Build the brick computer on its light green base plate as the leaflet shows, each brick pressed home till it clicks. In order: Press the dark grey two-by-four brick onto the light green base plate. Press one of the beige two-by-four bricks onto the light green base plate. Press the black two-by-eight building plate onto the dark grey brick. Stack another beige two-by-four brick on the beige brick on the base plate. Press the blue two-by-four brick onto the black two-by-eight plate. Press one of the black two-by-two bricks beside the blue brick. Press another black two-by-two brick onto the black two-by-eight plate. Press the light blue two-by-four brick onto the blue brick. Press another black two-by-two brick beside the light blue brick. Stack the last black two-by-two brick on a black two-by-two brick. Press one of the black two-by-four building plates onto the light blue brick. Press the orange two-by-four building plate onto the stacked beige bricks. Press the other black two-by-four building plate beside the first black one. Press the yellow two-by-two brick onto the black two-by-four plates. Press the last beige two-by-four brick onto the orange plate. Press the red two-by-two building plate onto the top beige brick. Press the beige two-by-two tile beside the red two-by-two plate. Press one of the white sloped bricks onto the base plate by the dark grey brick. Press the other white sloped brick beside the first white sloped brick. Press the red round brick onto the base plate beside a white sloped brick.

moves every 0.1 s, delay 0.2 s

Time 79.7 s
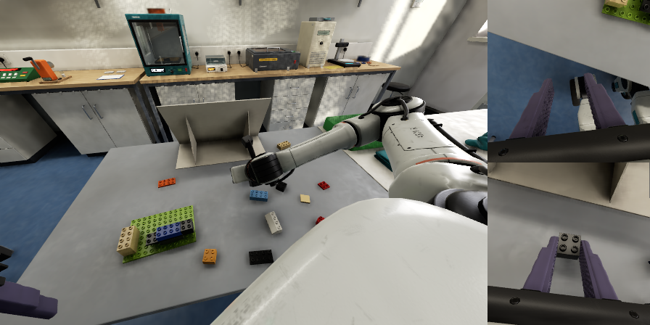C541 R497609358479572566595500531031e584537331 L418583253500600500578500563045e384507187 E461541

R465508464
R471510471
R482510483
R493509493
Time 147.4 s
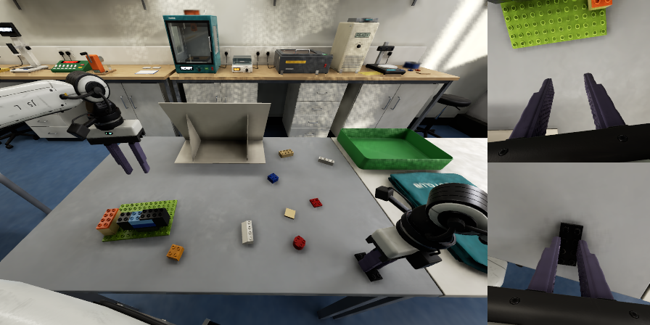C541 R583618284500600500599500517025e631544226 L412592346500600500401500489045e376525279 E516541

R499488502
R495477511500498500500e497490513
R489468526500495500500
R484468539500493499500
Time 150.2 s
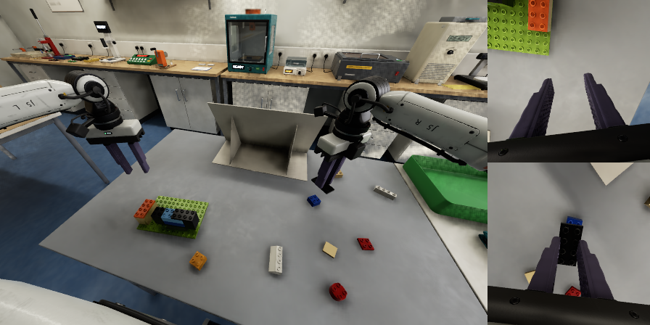C541 R562592332500600500589500545025e602533269 L411592346500600500401500489045e376525279 E516541

R499500500 L498501500 B495500530
B493500540
R499499500 L499500499 B491500548
R499499500 B490499555
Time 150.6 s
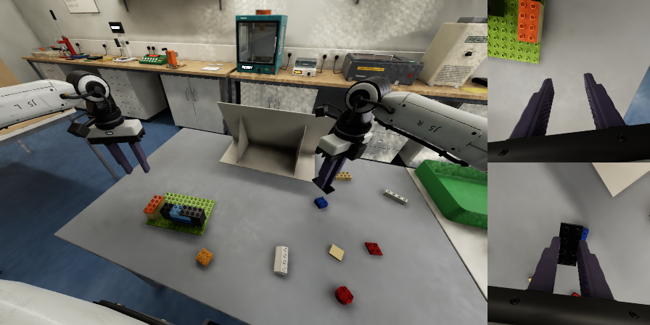C541 R562592332500600500589500545025e602533268 L412592346500600500401500489045e376525279 E516541

B489499562
B488499568
R499500500 L499500499 B487499572
B486499575
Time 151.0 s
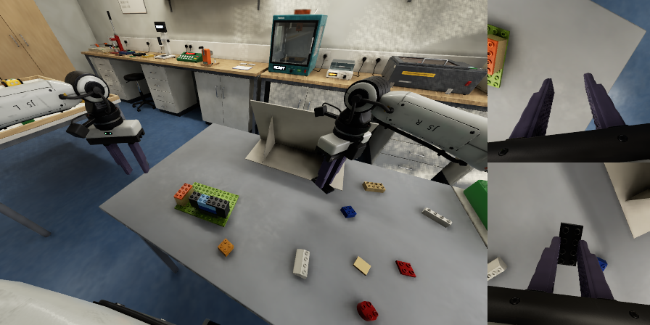C541 R562592332500600500589500545025e600533271 L411592346500600500401500489045e374525275 E516541

B486499577
B486499578
B486499578
B487499576
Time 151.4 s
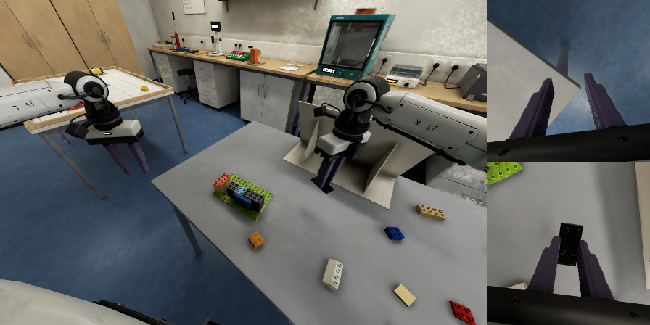C541 R562592332500600500589500545025e602533269 L411592345500600500401500489045e376525279 E516541

B487499572
B488499567
B489499561
B490500555
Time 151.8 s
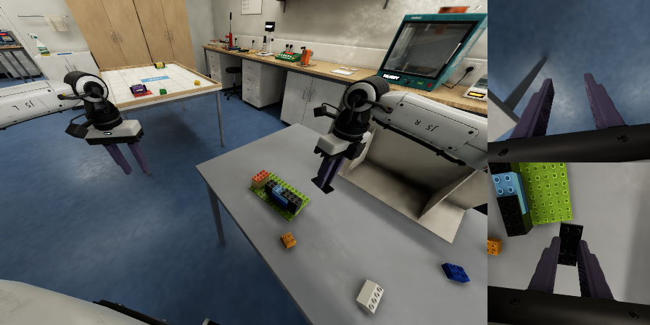C541 R562592332500600500589500545025e600533271 L411592345500600500401500489045e374525275 E516541

R501500500 L501500501 B492500547
B493500539
B495500529
R501500500 B496500520
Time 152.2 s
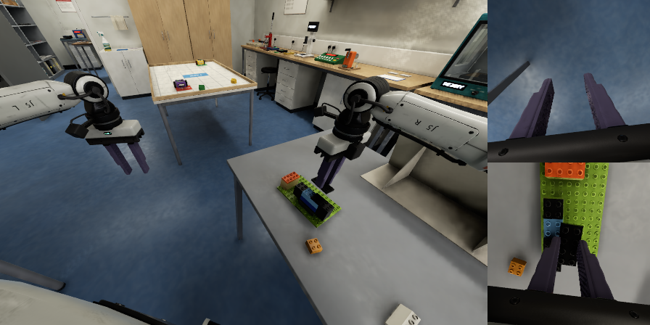C541 R562592332500600500589500545025e601533270 L411592346500600500401500489045e375525277 E516541

L501500501 B498500510
R501500499
hold
hold
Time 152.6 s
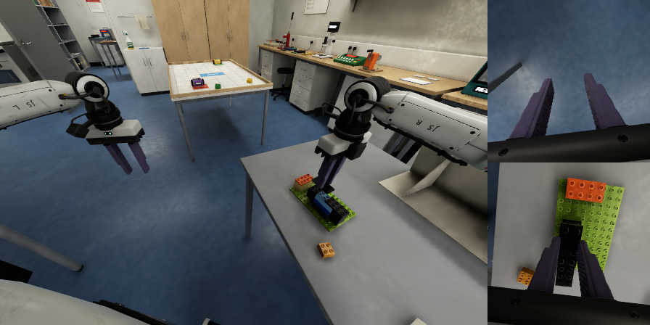C541 R562592332500600500589500545025e602533269 L411592346500600500401500489045e376525279 E516541

hold
hold
E491500
E466500
E433500
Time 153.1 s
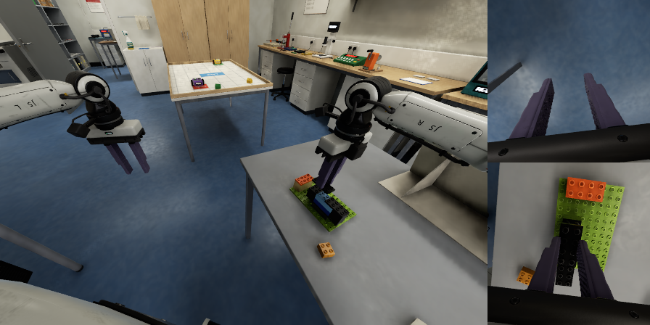C541 R562592332500600500589500545025e602533269 L411592346500600500401500489045e376525279 E516541

E401500
E381500
E377500
E391500
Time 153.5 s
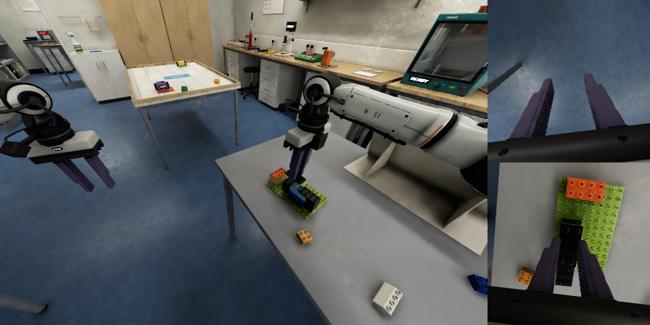C541 R528592345500600500572500570025e585533297 L380592313500600500409500460045e366525240 E498541

E420500
hold
hold
hold
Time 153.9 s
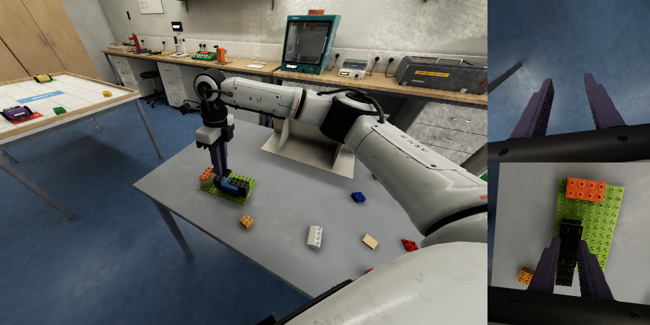C541 R473592345500600500534500594025e546533327 L354592252500600500435500424045e374525180 E473541

hold
hold
hold
hold
R501506501500499500500
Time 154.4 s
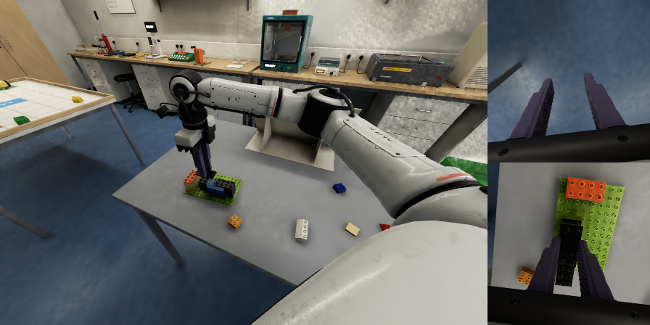C541 R469592344500600500531500595025e542533329 L353592246500600500438500421045e376525175 E470541

R501511501
R500512501500499500500
R500509500
R500505500
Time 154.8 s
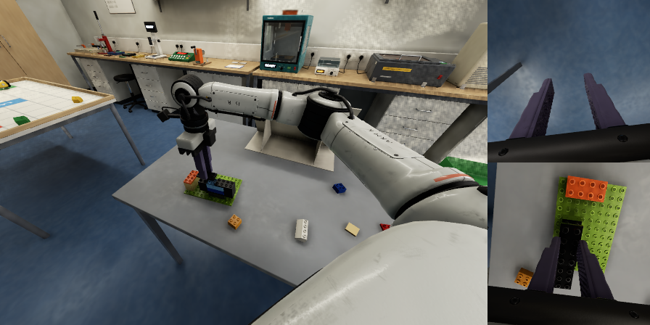C541 R469595344500600500529500596025e542535329 L353592246500600500438500421045e376525175 E470541

hold
hold
hold
R500504500
R500508500
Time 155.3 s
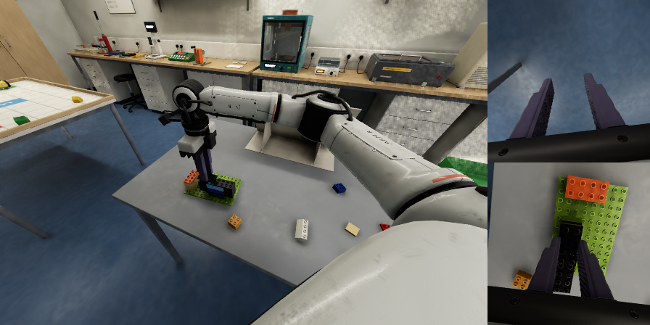C541 R469597344500600500529500596025e542535329 L353592246500600500438500421045e376525175 E470541

R500508500500499500500
R500506500
R500505500
R500507500
